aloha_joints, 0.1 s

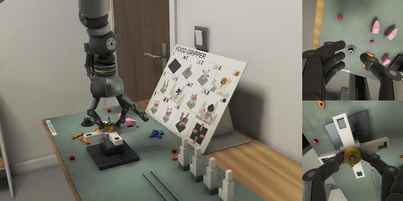R joints 124 -1 -133 112 -39 18 -149, 432 1 115, 0 0 -100, 97 -23 0, 30, tips 0 -25 145, 23 102 129, 0 23 146, -23 102 129. L joints 118 50 -121 110 -77 13 -107, 501 295 179, 0 1 -100, 27 -96 -1, 28, tips 0 24 145, 23 -22 146, 0 -22 146, -23 -21 146. Torso joints 780. Base. Camera 172 -856 479, 40 86 -32, 90 -43 -4
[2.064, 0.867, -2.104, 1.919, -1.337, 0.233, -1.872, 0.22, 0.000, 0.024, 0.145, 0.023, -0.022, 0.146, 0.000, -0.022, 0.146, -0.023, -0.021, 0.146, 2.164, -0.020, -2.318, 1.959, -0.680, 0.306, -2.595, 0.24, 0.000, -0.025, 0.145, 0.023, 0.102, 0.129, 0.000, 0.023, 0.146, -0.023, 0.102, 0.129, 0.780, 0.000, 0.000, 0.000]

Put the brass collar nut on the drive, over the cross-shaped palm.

[2.064, 0.866, -2.104, 1.918, -1.337, 0.234, -1.872, 0.22, 0.000, 0.023, 0.145, 0.023, -0.022, 0.146, 0.000, -0.022, 0.146, -0.023, -0.022, 0.146, 2.154, -0.011, -2.307, 1.955, -0.699, 0.304, -2.514, 0.10, 0.000, -0.013, 0.141, 0.023, 0.100, 0.131, 0.000, 0.005, 0.140, -0.023, 0.099, 0.132, 0.780, 0.000, 0.000, 0.000]
